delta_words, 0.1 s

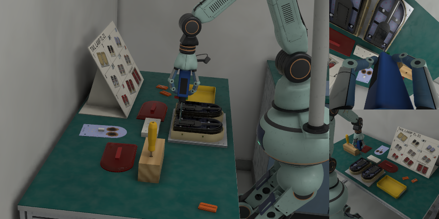R 112 662 1690, -2 100 -2, -10 -2 -100, 38, tips 0 -24 144, 26 14 145, -25 13 145. Base. Camera 871, 3 40 91, 100 -6 0

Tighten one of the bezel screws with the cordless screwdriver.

R down 5 tipaway 0 close 15t500527484i459479470m539479470 B500500500
